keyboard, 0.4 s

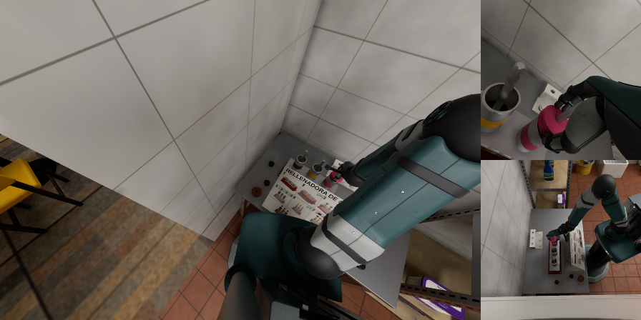R 473 711 333, -1 100 3, 70 -2 71, 47, tips 15 16 124, 24 77 126, 6 80 126. Base. Camera 931, 0 86 51, 100 0 0

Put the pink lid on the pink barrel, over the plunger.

> r11 x15
